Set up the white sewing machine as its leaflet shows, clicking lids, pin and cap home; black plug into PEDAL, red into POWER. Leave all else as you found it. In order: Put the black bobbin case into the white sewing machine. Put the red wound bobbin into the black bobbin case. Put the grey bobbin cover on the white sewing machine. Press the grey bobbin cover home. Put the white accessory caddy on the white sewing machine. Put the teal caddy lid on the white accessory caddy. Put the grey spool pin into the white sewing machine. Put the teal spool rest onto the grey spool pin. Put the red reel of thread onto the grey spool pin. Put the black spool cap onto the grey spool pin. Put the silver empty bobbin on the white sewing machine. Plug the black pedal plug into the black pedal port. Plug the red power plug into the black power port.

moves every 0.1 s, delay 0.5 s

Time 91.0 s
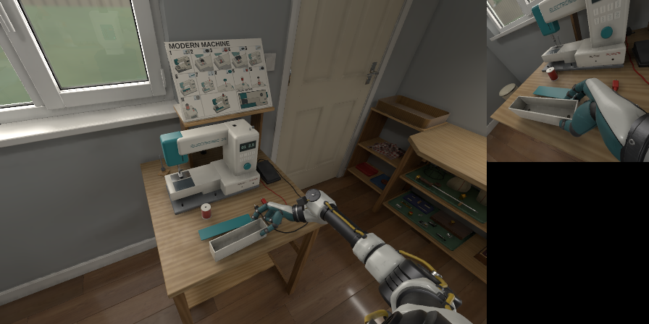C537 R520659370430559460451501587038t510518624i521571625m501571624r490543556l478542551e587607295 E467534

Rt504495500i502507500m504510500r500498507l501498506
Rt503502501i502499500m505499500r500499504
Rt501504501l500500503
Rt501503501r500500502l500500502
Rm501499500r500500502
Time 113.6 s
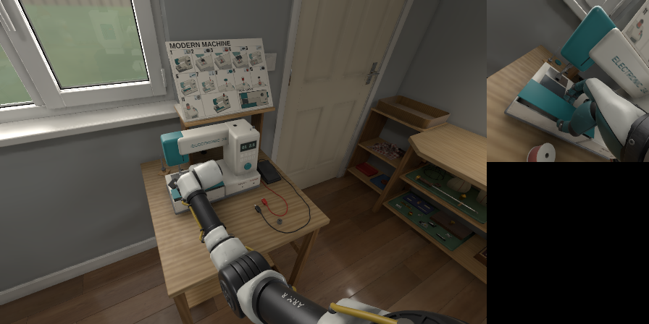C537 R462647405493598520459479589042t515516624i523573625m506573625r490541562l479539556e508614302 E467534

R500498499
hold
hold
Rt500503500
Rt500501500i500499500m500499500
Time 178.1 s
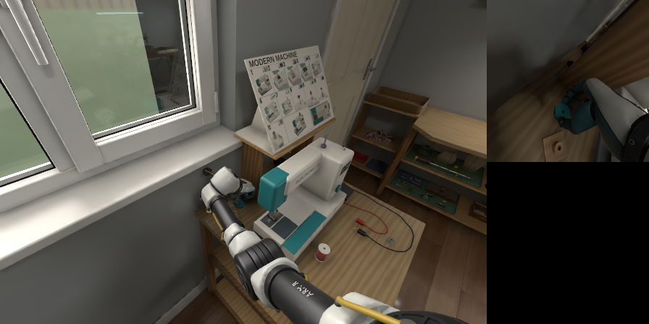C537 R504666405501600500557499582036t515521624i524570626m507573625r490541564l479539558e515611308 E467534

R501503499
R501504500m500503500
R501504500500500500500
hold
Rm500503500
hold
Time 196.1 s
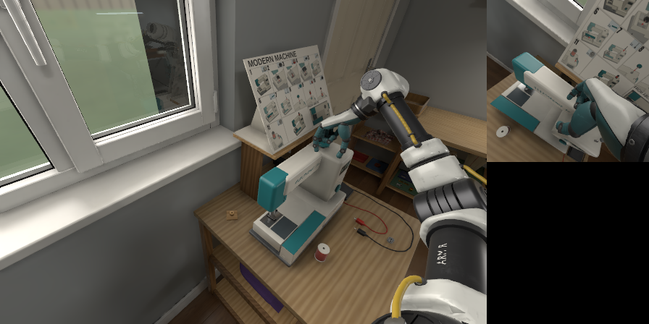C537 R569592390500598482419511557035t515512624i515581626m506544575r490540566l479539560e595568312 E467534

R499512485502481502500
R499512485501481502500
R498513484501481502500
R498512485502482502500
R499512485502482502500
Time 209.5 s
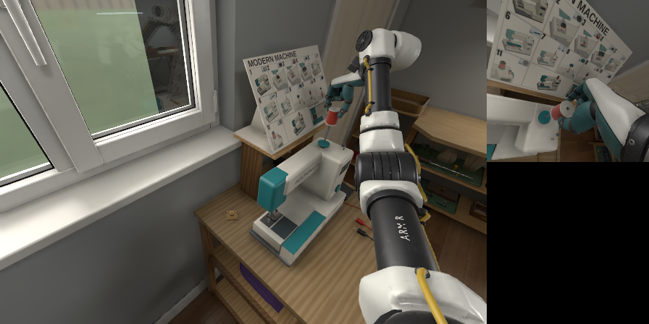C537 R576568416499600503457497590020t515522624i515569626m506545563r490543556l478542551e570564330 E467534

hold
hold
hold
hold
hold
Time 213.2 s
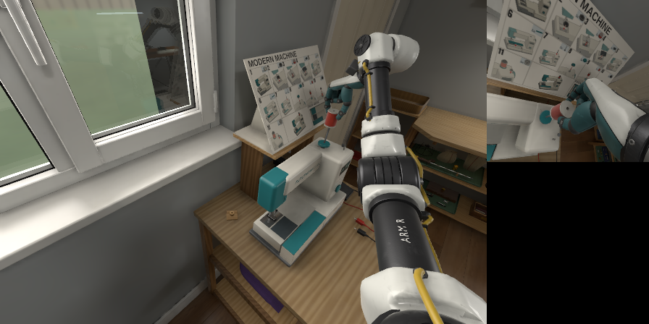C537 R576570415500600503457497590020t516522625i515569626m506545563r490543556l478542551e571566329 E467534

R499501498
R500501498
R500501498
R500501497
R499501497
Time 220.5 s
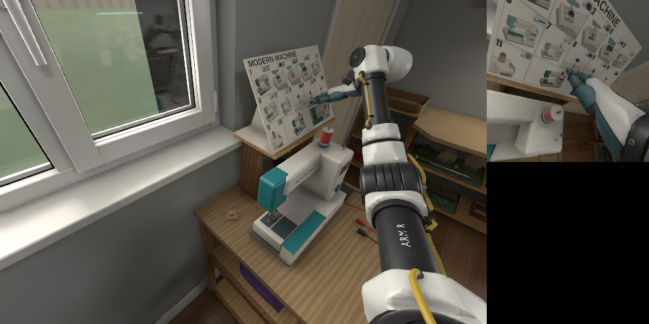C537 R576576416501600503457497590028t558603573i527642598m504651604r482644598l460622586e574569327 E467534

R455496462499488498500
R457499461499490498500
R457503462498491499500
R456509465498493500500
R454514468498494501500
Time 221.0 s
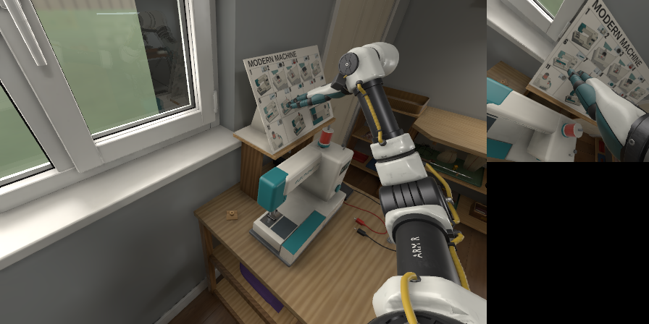C537 R555573400504600506434498575030t556604574i527643597m504654602r482645597l460623585e584573320 E467534

R454517471499495501500
R456521471499496501500
R460525469498498502500
R464527468497500502500
R465528466498500502500
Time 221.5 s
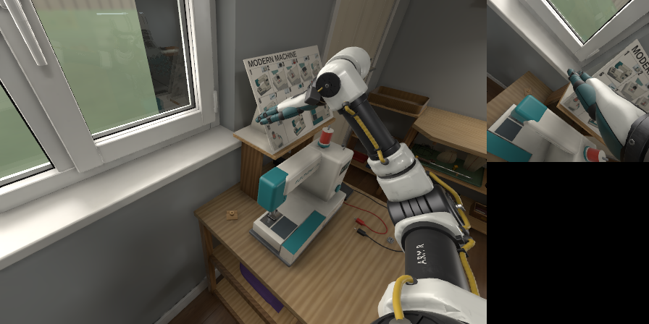C537 R532576381506600505423502563030t556604574i527643597m504654602r482645597l460623585e588576317 E467534

R473521473498500502500
R486510486
hold
hold
hold
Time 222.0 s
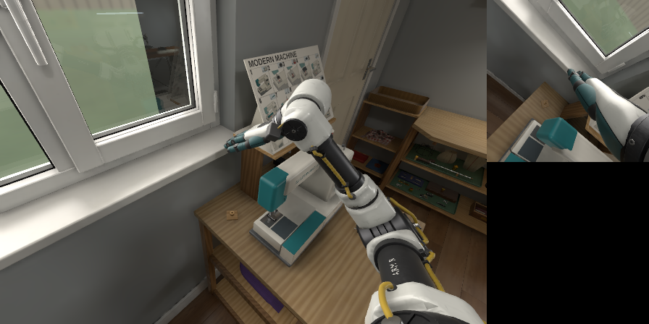C537 R511589365503600502420502560030t556604574i527643597m504654602r482645597l460623585e578592316 E467534

hold
hold
R498498499
R498499500
hold
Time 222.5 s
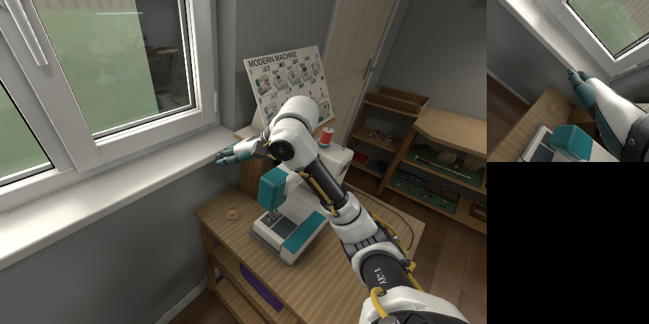C537 R507594360502600500420502560030t556604574i527643597m504654602r482645597l460623585e572601314 E467534

R499498499
hold
hold
hold
B498499500
B494496501
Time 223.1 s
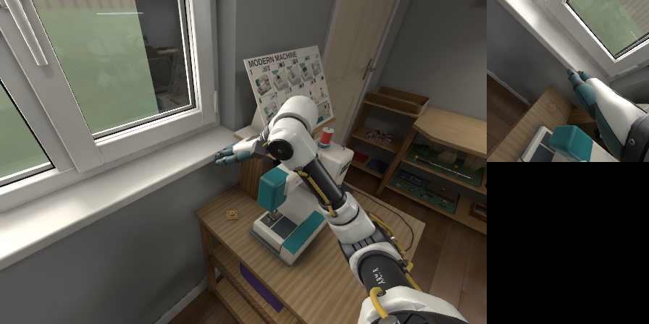C537 R506594361502600500420502560030t556604574i527643597m504654602r482645597l460623585e571601314 E467534

B489493502
B485490503
B481488504
B477485505
B473483506
B470481506
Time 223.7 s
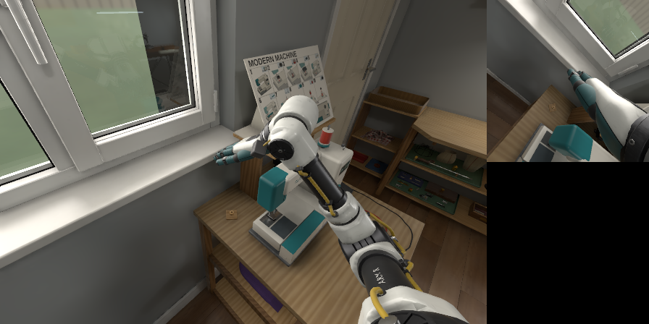C537 R507594361502600500420502560030t556604574i527643597m504654602r482645597l460623585e571601314 E467534

B467479506
B463476507
B461474508
B460474508
B458473509
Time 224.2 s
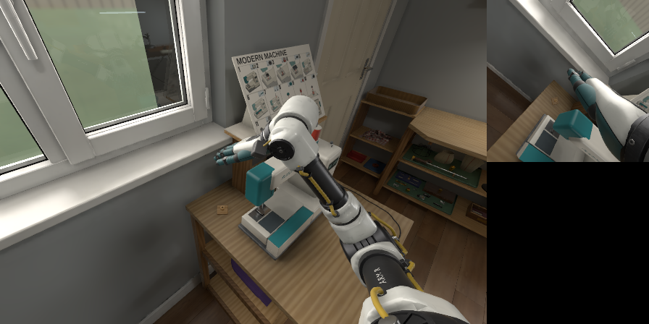C537 R507594361502600500420502560030t556604574i527643597m504654602r482645597l460623585e570601314 E467534

B456472509
B455471509
B455471509
B455471509
B455471509
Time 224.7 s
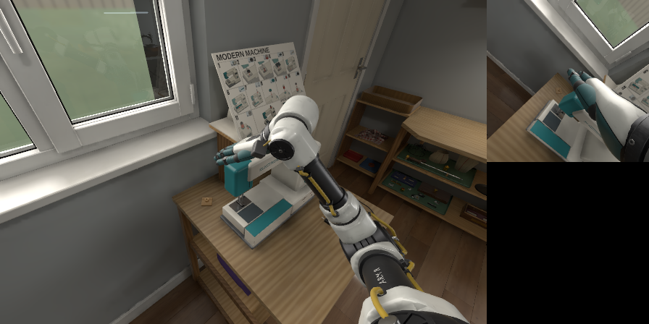C537 R506594361502600500420502560030t556604574i527643597m504654602r482645597l460623585e569601315 E467534

B457472509
B458473509
B460474508
B462475507
B464477507
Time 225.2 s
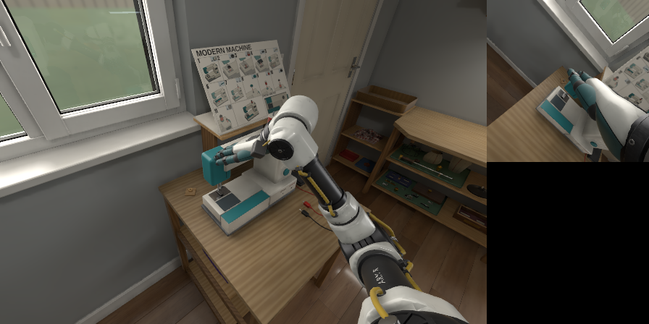C537 R506594361502600500420502560030t556604574i527643597m504654602r482645597l460623585e568601315 E467534

B468479507
B471481506
B475484505
B478486505
B482488504
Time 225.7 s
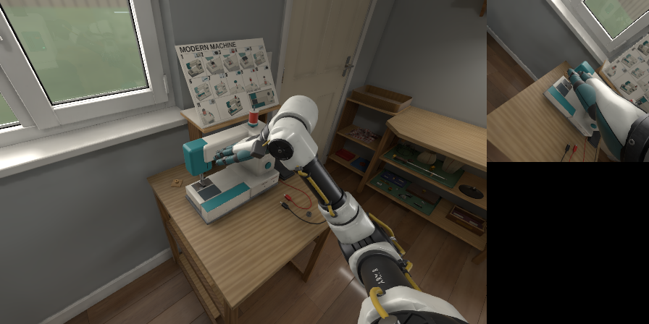C537 R506594361502600500420501560030t556604574i527643597m504654602r482645597l460623585e568601315 E467534

B487492502
B490494502
hold
B498499501
B499498501
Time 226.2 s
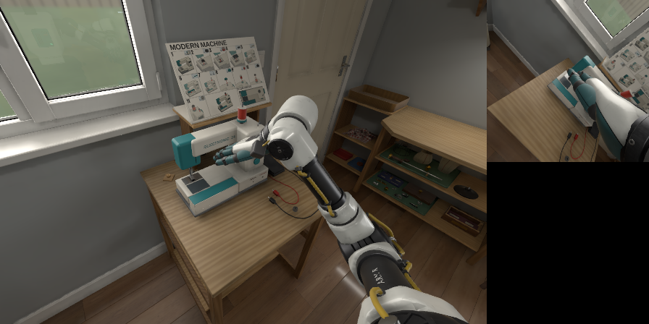C537 R506593361502600500420501560030t556604574i527643597m504654602r482645597l460623585e569601315 E467534

B498495503
B497493506
B495490508
B494488509
B493486511
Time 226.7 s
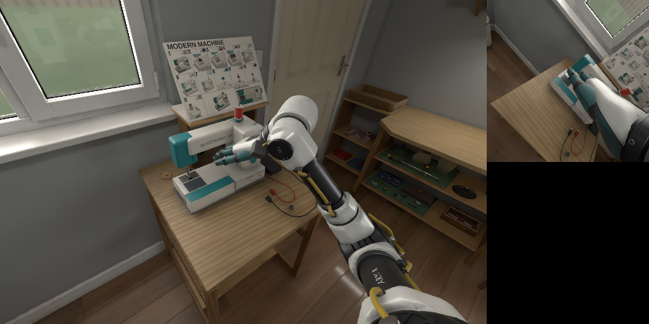C537 R506594361502600500420501560030t556604574i527643597m504654602r482645597l460623585e570601314 E467534

B492484513
B490481515
B489479517
B489476519
B488474520
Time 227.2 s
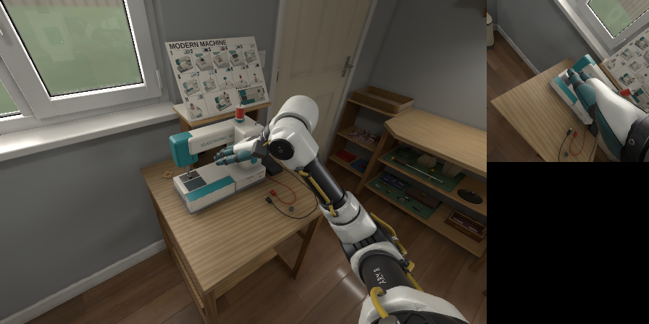C537 R507594361502600500420502560030t556604574i527643597m504654602r482645597l460623585e571601314 E467534

B487472522
B486471523
B485469524
B484467526
B483465528
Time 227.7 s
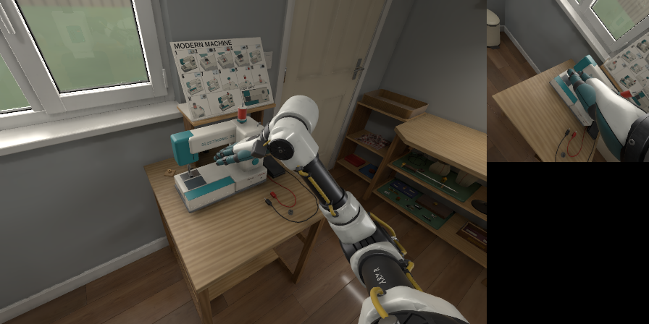C537 R507593361502600500420502560030t556604574i527643597m504654602r482645597l460623585e571601314 E467534

B482464528
B482463529
B482460531
B481460531
B480459532
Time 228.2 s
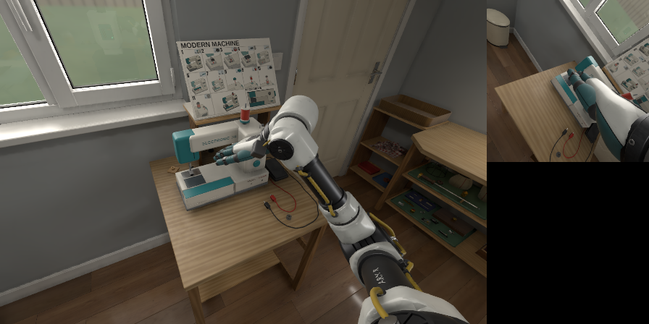C537 R506594361502600500420502560030t556604574i527643597m504654602r482645597l460623585e570601313 E467534

B480458533
B480458533
B480456534
B480456534
B479455535
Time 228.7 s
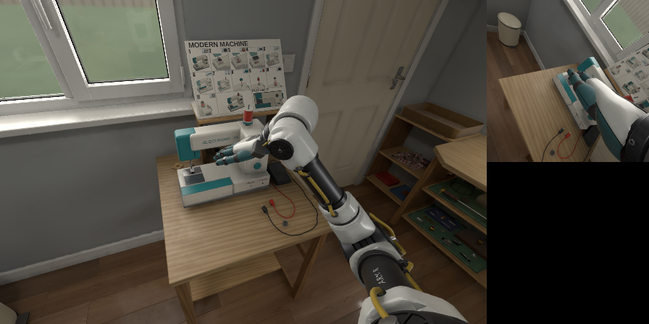C537 R506594361502600500420502560030t556604574i527643597m504654602r482645597l460623585e569601313 E467534

B479456535
B479456535
B479456535
B479456534
B479456534
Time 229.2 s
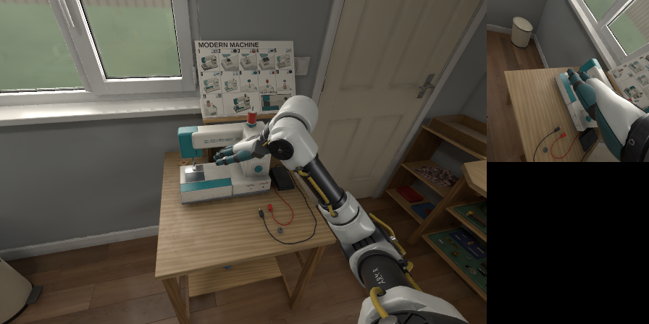C537 R506594361502600500420502560030t556604574i527643597m504654602r482645597l460623585e569601313 E467534

B480457533
B480457533
B480458533
B480459533
B482461531
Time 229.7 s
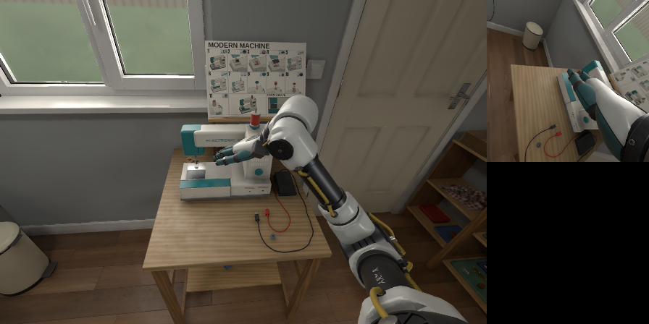C537 R506594361502600500420502560030t556604574i527643597m504654602r482645597l460623585e569601313 E467534

B482461530
B482462529
B482463528
B483465527
B484467526
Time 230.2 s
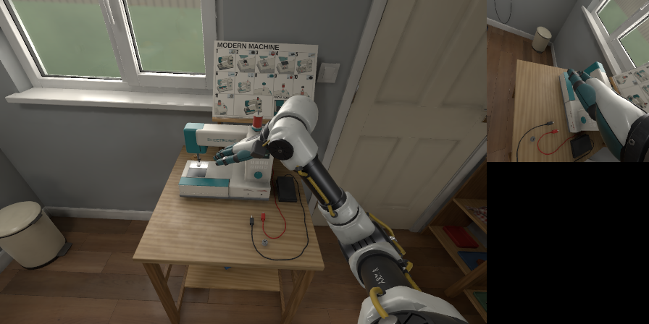C537 R506594361502600500420501560030t556604574i527643597m504654602r482645597l460623585e569601313 E467534

B485469525
B486471523
B487472522
B488474520
B489477518
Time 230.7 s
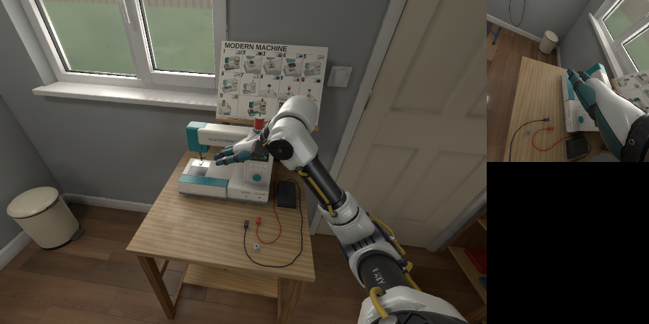C537 R506594361502600500420501560030t556604574i527643597m504654602r482645597l460623585e569601313 E467534

B490479517
B490481516
B491483513
B493486511
B494488510
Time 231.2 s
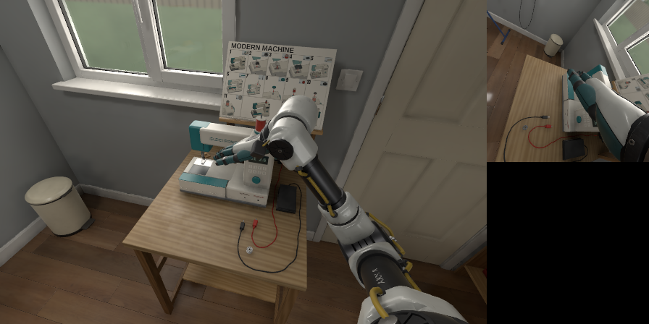C537 R506594361502600500420501560030t556604574i527643597m504654602r482645597l460623585e569601313 E467534

B495491508
B497493505
B498495503
hold
B499499501
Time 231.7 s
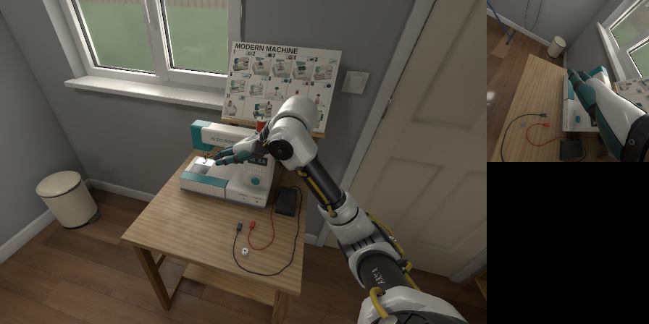C537 R506594361502600500420501560030t556604574i527643597m504654602r482645597l460623585e569601314 E467534

B499497502
B497495504
B496492506
B495490508
B494487510
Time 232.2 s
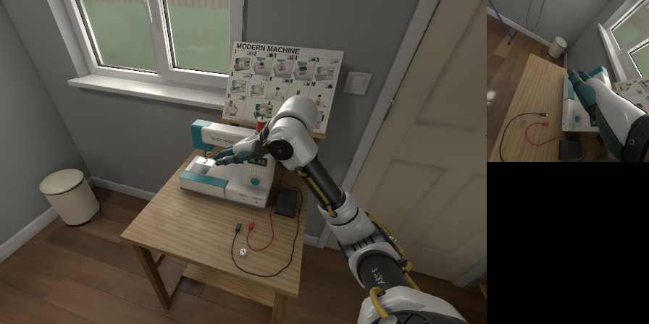C537 R506594361502600500420501560030t556604574i527643597m504654602r482645597l460623585e570601314 E467534

B492485512
B491483514
B490480516
B489478517
B488476519
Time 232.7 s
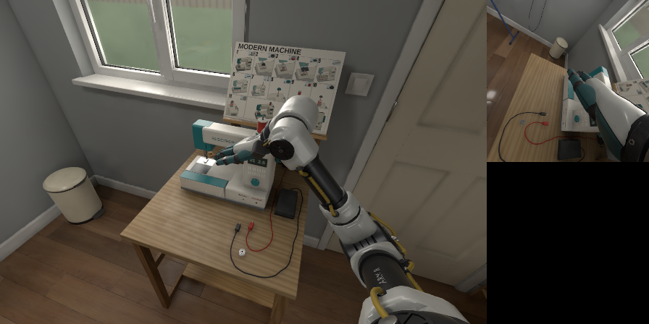C537 R507594361502600500420502560030t556604574i527643597m504654602r482645597l460623585e571601314 E467534

B488474520
B487472522
B485470524
B484468526
B484466526
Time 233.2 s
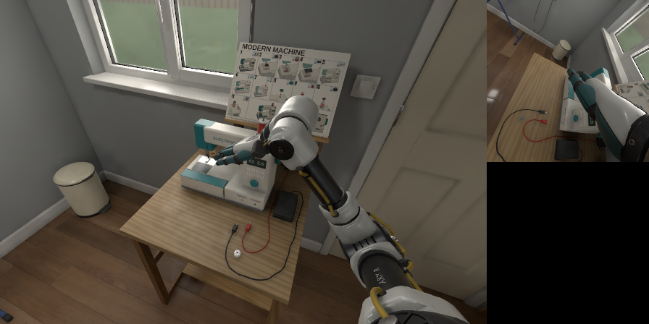C537 R506594361502600500420502560030t556604574i527643597m504654602r482645597l460623585e570601313 E467534

B483464528
B482463529
B481462530
B481460531
B480459532
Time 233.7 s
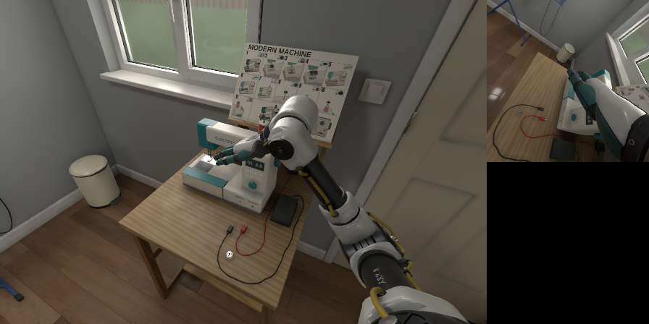C537 R506593361502600500420502560030t556604574i527643597m504654602r482645597l460623585e570601313 E467534

B480459532
B480458533
B479456534
B479456535
B479456534
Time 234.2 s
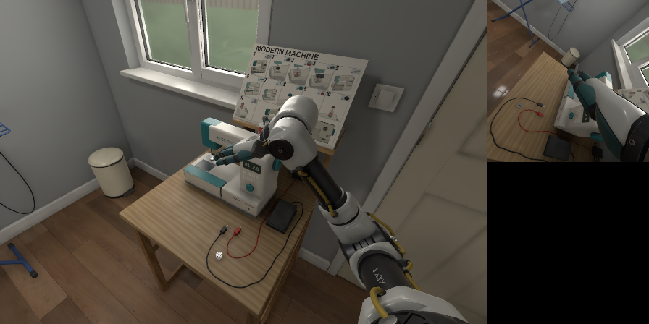C537 R506594361502600500420502560030t556604574i527643597m504654602r482645597l460623585e570601313 E467534

B479455535
B479456535
B479456535
B479455535
B479455535
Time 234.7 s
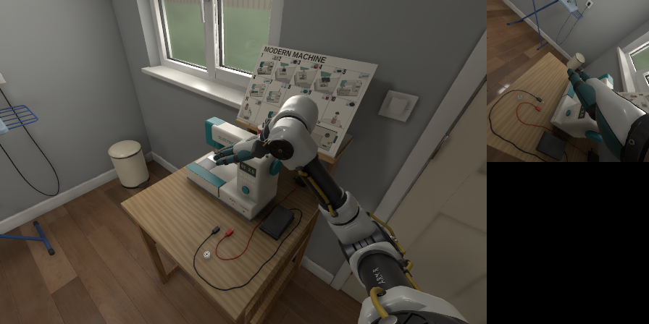C537 R506594361502600500420501560030t556604574i527643597m504654602r482645597l460623585e569601313 E467534

B479456534
B479457533
B480458533
B481459532
B480459532
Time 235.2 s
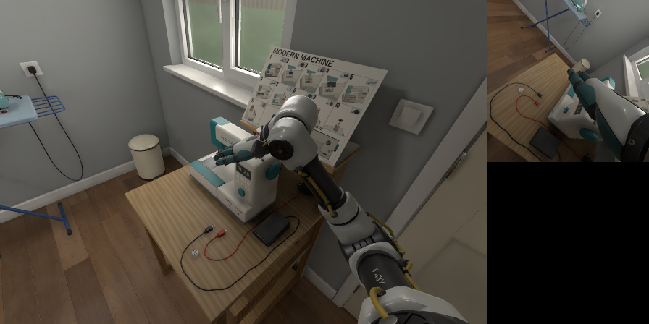C537 R506593361502600500420502560030t556604574i527643597m504654602r482645597l460623585e569601313 E467534

B481460531
B482462530
B482464529
B482464528
B484467526
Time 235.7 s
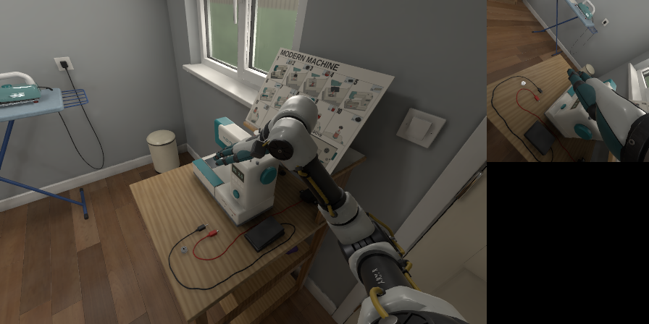C537 R506594361502600500420502560030t556604574i527643597m504654602r482645597l460623585e569601313 E467534

B485469525
B485470524
B486471522
B487473521
B488476519
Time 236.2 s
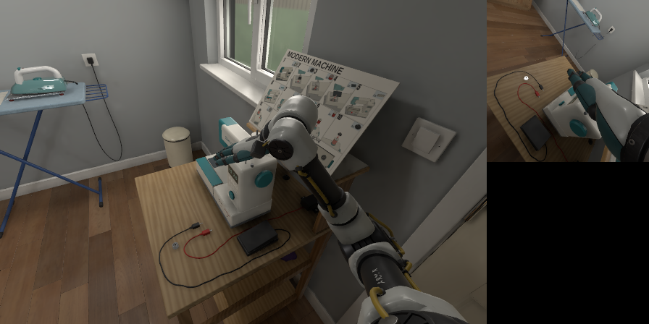C537 R506594361502600500420502560030t556604574i527643597m504654602r482645597l460623585e569601313 E467534

B489478517
B491481515
B492483514
B492485512
B493487510
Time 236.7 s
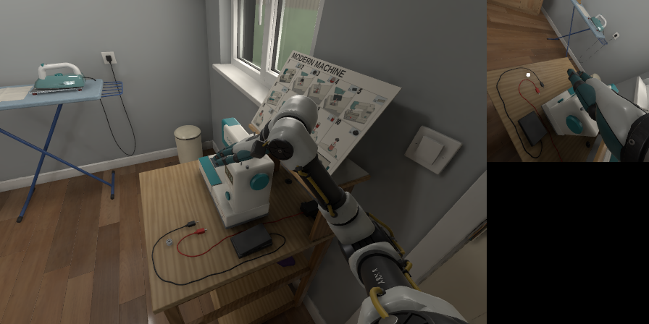C537 R506594361502600500420501560030t556604574i527643597m504654602r482645597l460623585e569601313 E467534

B495490508
B496492506
B497494504
B499498502
hold
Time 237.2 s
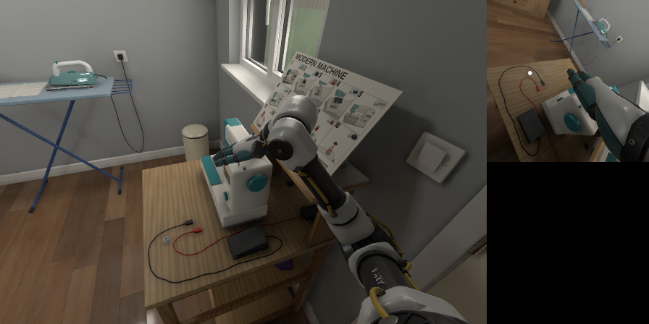C537 R506594360502600500420502560030t556604574i527643597m504654602r482645597l460623585e570601314 E467534

hold
hold
hold
hold
hold
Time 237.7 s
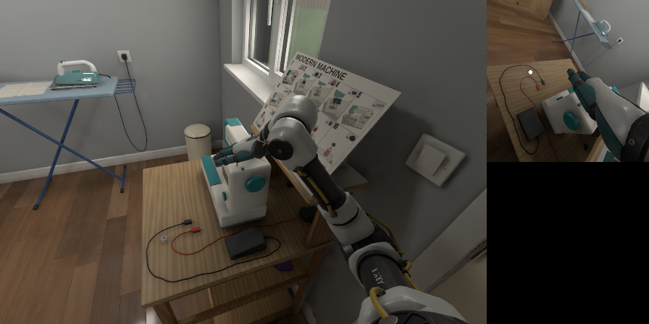C537 R506594361502600500420501560030t556604574i527643597m504654602r482645597l460623585e570601314 E467534

hold
hold
R486511489501498501500
R474525479502497502500
R472535472
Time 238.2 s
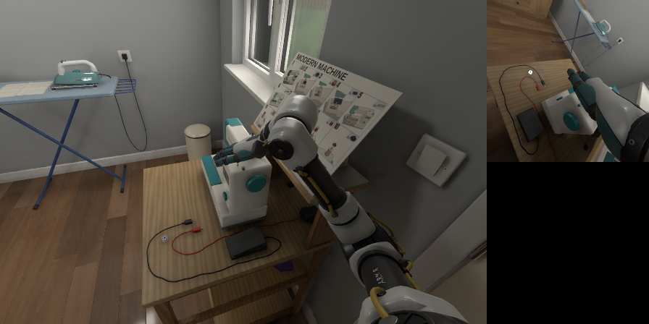C537 R506594361502600500420502560030t556604574i527643597m504654602r482645597l460623585e571601314 E467534

R478538471502501500500
R490541474502503499500
R501544477501504499500
R511545481500505498500
R517545484499506497500
R523542492501508498500
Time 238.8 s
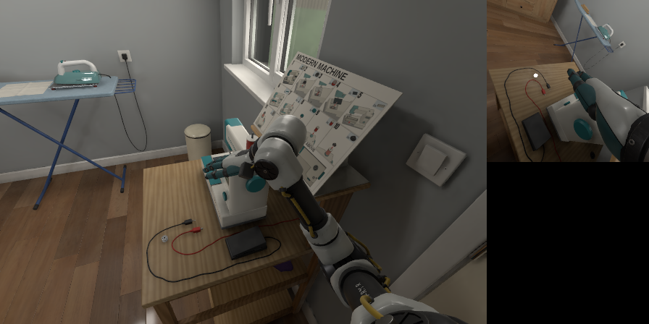C537 R499603354500600502418499558030t556604574i527643597m504654602r482645597l460623585e558615307 E467534

R529539500502509498500
R534536507504510498500
R535532512505511498500
R536531513505511499500
R536531513505511499500
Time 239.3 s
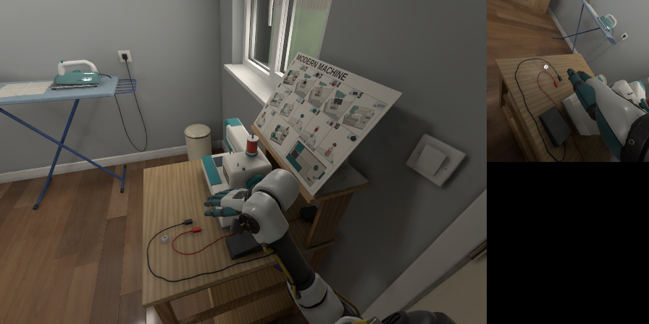C537 R500626344503600503423500564030t556604574i527643597m504654602r482645597l460623585e556630282 E467534

R536531513505512498500
R536532513505512498500
R535530512504511498500
R533529512504510498500
R529525511504509499500
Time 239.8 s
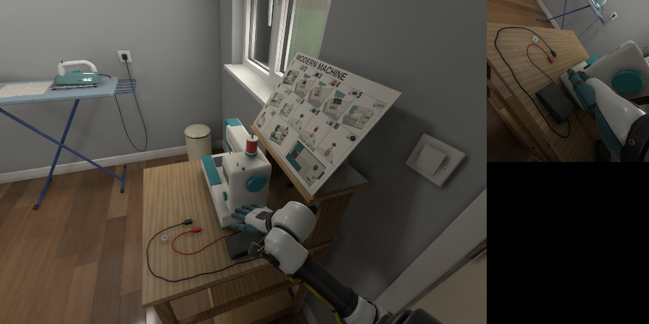C537 R518645348506599508436498577030t556604574i527643597m504654602r482645597l460623585e585620272 E467534

R524521509504508499500
R519516507503506499500
R513511504502504499500
R507505502501503499500
hold
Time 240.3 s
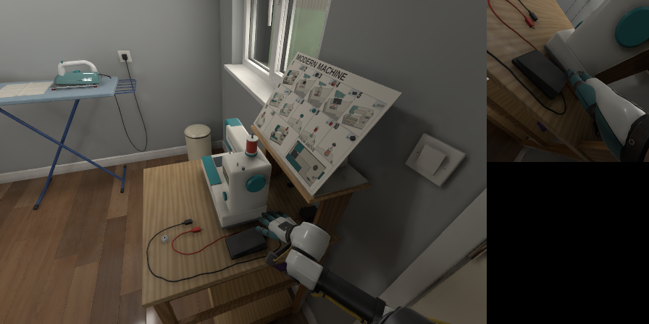C537 R537662355511598514453493588030t556604574i527643597m504654602r482645597l460623585e596612267 E467534

hold
hold
hold
R499499500
hold
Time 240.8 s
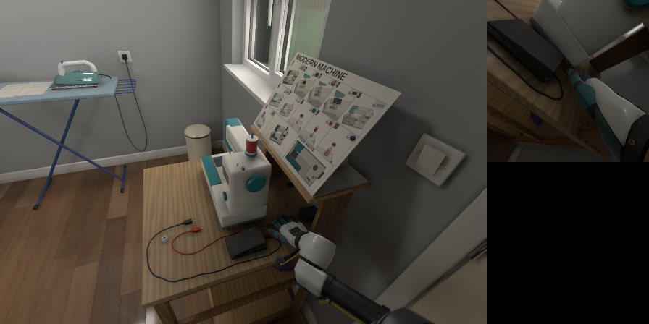C537 R546670359514598517462490592030t556604574i527643597m504654602r482645597l460623585e596612265 E467534

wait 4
R500499501
hold
hold
hold
R499498511501505500500
R499498522501511500500
R498499527500513500500
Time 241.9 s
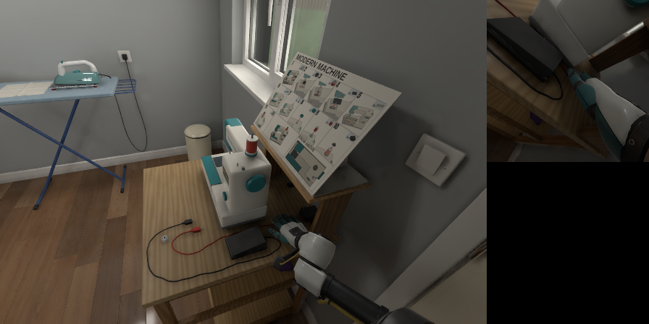C537 R547670359514598517462490592030t556604574i527643597m504654602r482645597l460623585e596613265 E467534

R498499528500513499500
R498498528500514499500
R499498527501514500500
R499498527501513500500
R499499526501513499500
R499498527501513499500
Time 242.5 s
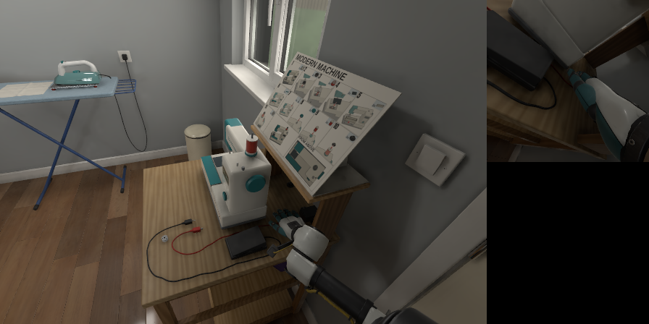C537 R547670367516598515474489596030t556604574i527643597m504654602r482645597l460623585e588619268 E467534

R500498527500512500500
R506498527500506500500
R513499528501499499500
R518499528501494499500
R520498528501492500500
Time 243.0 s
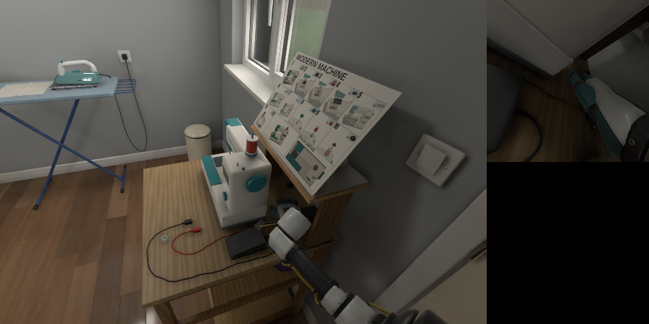C537 R546670381519597511498489599030t556604574i527643597m504654602r482645597l460623585e571626278 E467534

R519498525501492500500
R516498522501493500500
R514498518501494500500
R512498515501495500500
R509498512500497500500
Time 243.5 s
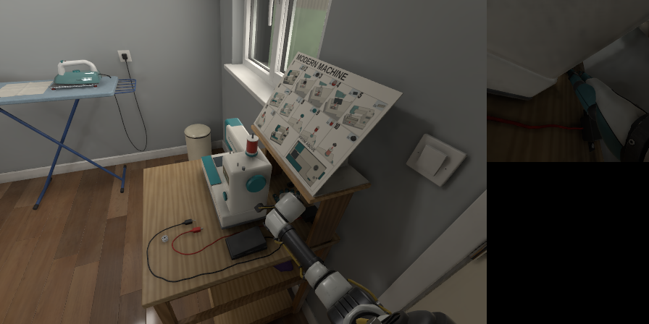C537 R551671396521597510505489599030t556604574i527643597m504654602r482645597l460623585e564624290 E467534

R506498508500498500500
R503497504
R501497500501499500500
hold
hold
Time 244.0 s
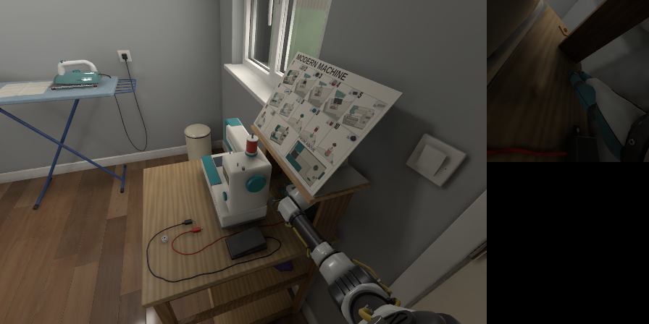C537 R559671408519597513493489599030t556604574i527643597m504654602r482645597l460623585e565618298 E467534

hold
hold
hold
R500498498
hold
